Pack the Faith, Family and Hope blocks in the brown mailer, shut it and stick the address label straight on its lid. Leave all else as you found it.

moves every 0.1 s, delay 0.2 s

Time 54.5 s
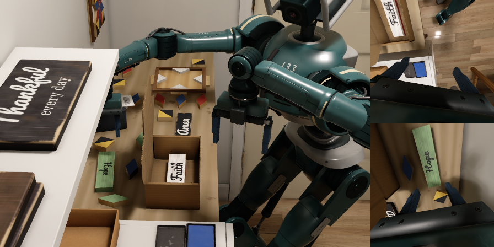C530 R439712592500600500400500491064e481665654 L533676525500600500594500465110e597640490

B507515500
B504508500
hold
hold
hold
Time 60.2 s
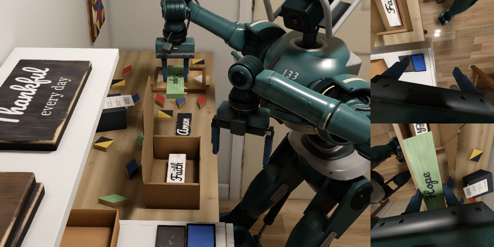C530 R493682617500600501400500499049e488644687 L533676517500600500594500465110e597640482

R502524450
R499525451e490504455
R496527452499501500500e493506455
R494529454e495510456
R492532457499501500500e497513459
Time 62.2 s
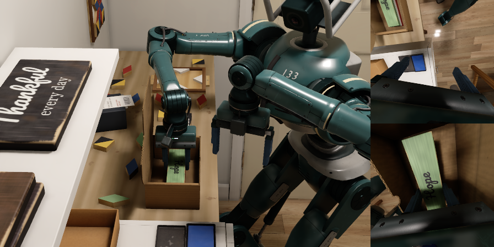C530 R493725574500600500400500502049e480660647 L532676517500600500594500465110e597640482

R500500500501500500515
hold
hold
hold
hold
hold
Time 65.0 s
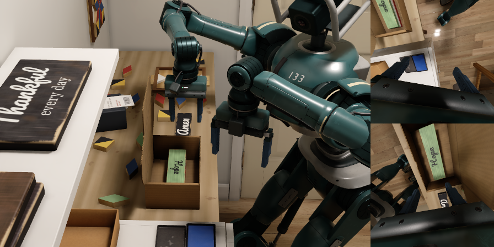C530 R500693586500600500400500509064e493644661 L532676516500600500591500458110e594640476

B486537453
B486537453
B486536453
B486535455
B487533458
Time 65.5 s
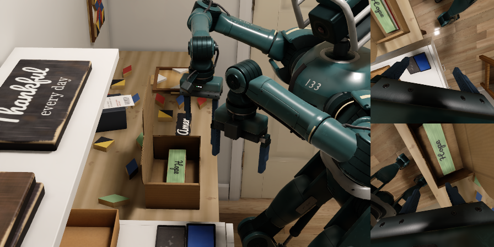C530 R511692587500600500403500526064e516644662 L531676512500600500582500443110e585640463

B488530462
B490525467
B491520473
B494515480
B496510488
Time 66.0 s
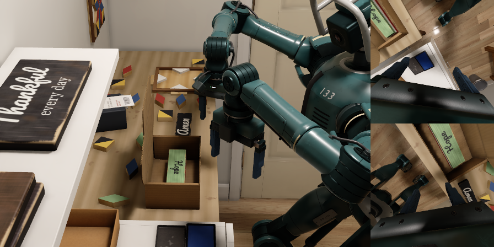C530 R522692586500600500409500541064e540644659 L529676509500600500572500431110e574640451

B498504495
hold
hold
hold
hold
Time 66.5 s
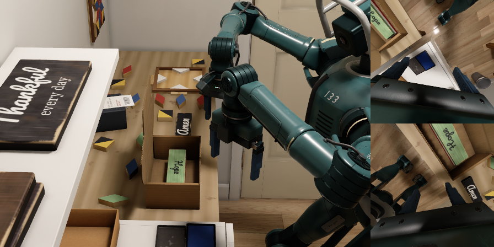C530 R524692586500600500410500544064e543644658 L528676509500600500570500429110e572640450

hold
hold
R482493512497496501500 L482497505502493499460
R464485524494491501500 L463495511505486498460
R455482530493490501500 L455498515506483497460
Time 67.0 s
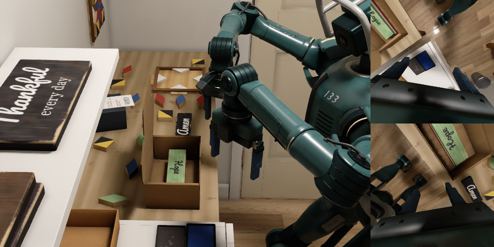C530 R523692586500600500410500543064e543644658 L528676509500600501571501429110e572640450

R455482529493490502500 L456503515506482497460
R456482527494489502500 L457507514506482498460e477497521
R455482527493489502500 L457510516506483498460e478499522
R454484525492488503500 L458512517506483498460e477502523
R453486523492487503500 L458511519506482498468e476504525
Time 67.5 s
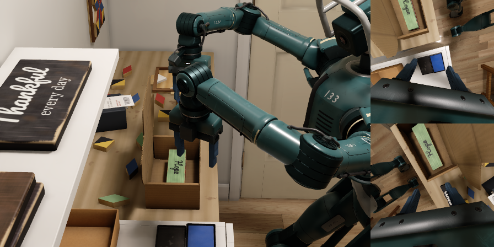C530 R499682601499599487403502525064e545647665 L505677516503599512589503455069e560638460

R453489520492487503500 L458506519506483498500e477503528
R454494517493488502500 L459501519505484498500
R469497511495492502500 L459496519505484498500
R487499504 L459492519506483498500
R498499500 L473493513504488499500
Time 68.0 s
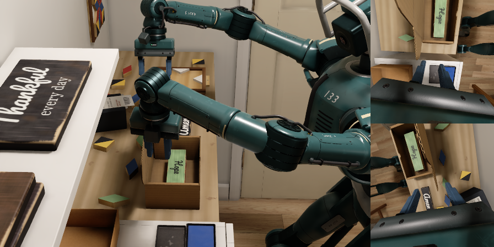C530 R475677613500596473400501503064e541648657 L482680525502597523599501485032e547639475

L489496506
hold
hold
R501517496500501499462 L501517505500499500494
R501533493 L502534510500498499500
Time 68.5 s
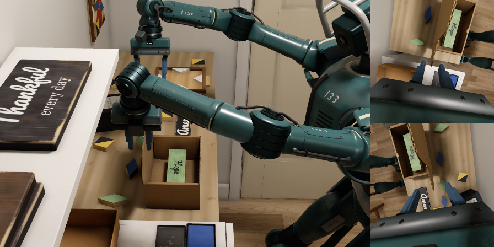C530 R474676613499596472400500502064e540648655 L473678530501596527600500498032e541640486

R500536492500501499500 L501537510
R500526493 L501527508
R501513496 L501514504
L500505501
R500500500
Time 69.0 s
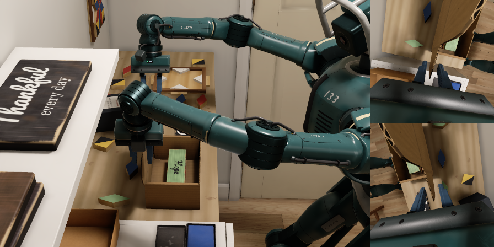C530 R474690610500596472400501503027e539654657 L474692534501596527600499500026e540645484

hold
R500500500500500500474 L500500500500500500474
hold
hold
hold
hold
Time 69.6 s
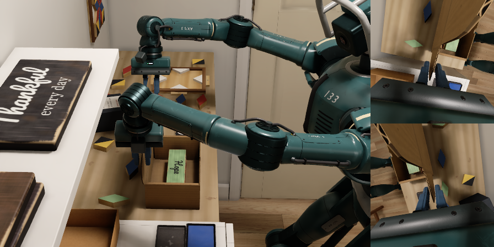C530 R474690609500596472400501503011e539655657 L474692534501596527600499500012e540646484

hold
hold
hold
R503500500500508500500 L503500500500492500500
R506500500500516500500 L506500501500485500500
R508500499500520500500 L508500501500481500500
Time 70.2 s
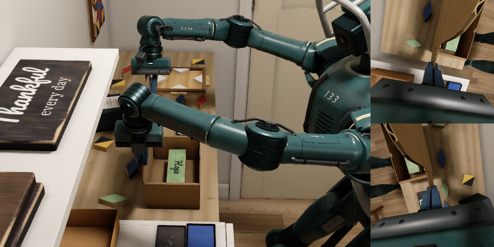C530 R474690609500596472400501504002e539655658 L474692534501596527600499501002e540646484

R507500498500520499500 L507500502500481500500e510490488
R507500498500519499500 L507500502500481500500
R507500497500519499500 L507500502500481500500
R507500497500520500500e506493508 L507500503500481500500
R506500497500520500500 L506500503500481500500
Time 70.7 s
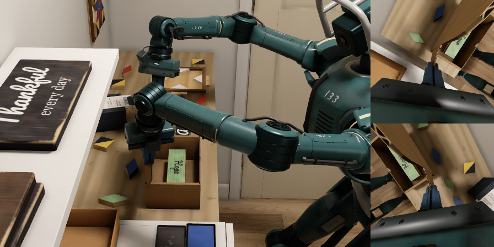C530 R478690609489596475409500542002e544654666 L478692535490596525592500538002e545641477

R506500496500519499500 L506500504500481500500
R506500496500519499500 L506500504500481500500
R506500495500520499500 L506500505500481500500
R505500495500520499500 L505500505500480500500
R504500495500519499500 L505500505500480500500
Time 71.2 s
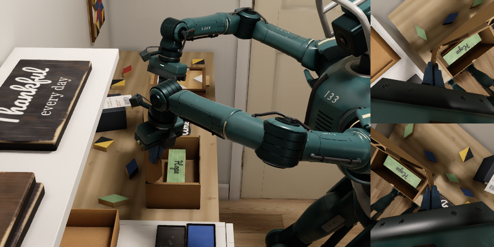C530 R481690607480596479427500568002e546652668 L481692536482596521576500565002e547638475

R504500494500519500500 L505500506500481501500e504487505
R504500494500520500500 L504501506500481501500
R504500494500520499500 L504501506500481500500
R503500494500519499500 L503501506500481500500
R503500494500519499500 L503501506500481500500
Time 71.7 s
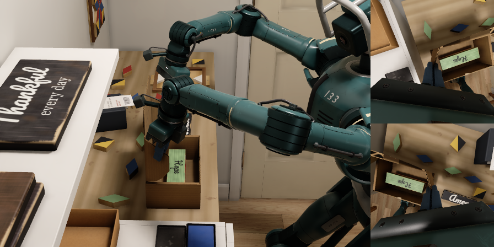C530 R484690604474596488456500590002e546649667 L483692539475596513548501588002e549632478

R503501493500520499500 L503501507500480501500
R502501493500520500500 L503501507500480501500
R503502493500519502500 L503502506501481503500
R505503494500518504500 L504503506501482505500
R508505495499515508500 L507505505501484509500
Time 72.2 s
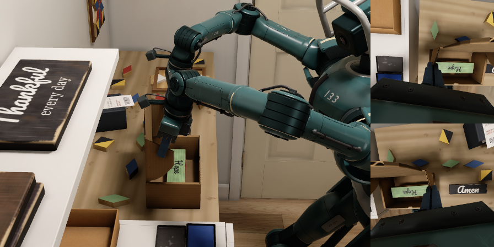C530 R485690600469595498493500600002e544646662 L485692543470595503511501599002e549626484

R510507496499512512500 L510507503502488513500
R512509498499508515500 L512509501502493516500e509491496
R512510500500503517500 L513511499501497517500e504501489
R512512501501500518500 L512512498501499518500e500508488
R512512501501500518500 L512513498500500518500e498509491
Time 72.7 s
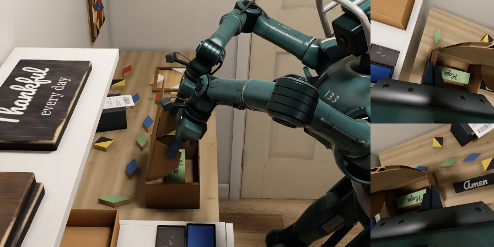C530 R491694598446584503510503599002e546645666 L490696545446584498494498600002e553622484

R511513502502499518500 L511515498500501518500e493515492
R509513502502499516500 L510514498500502517500e489519493
R505508502501500510500 L507509498501501510500
L503504499501500503500
R500501502
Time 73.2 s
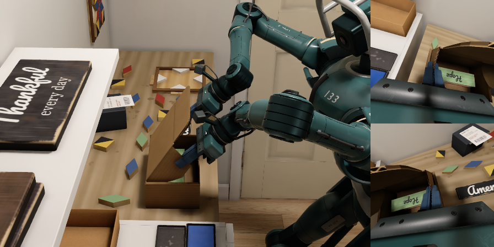C530 R496700598423564502506503600002e547649669 L495702545423564499498498600002e550628481

hold
R499500501500501499530 L500502499
hold
hold
hold
hold
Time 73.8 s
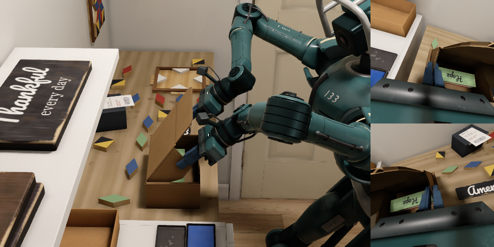C530 R496700598423564503507504600012e547649669 L496702545423564499497498600002e549628481

hold
hold
hold
R502499500501499500500
R510489502502495502500
R518478504503491503500e516486515
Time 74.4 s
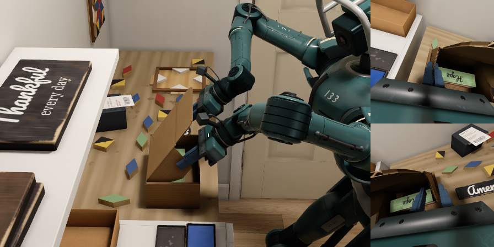C530 R496700598424564503507503600032e547649669 L496702545423564499497498600002e549628481

R520472506505486504500
R518470507506484504500
R515470507506483505500
R513471506506482505500
R512473504506482505500
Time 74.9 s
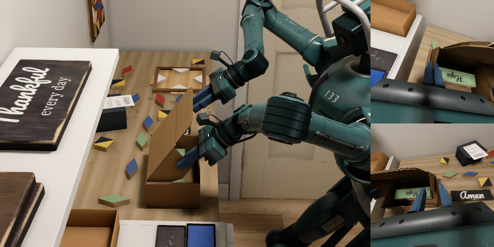C530 R505687601420559491485495599032e556644678 L496702545423564499497498600002e549628481

R510474502506483505500e528498519
R508477498507483505500e524497515
R506479496507483505500
R504481494506482505500
R502483493506482505500
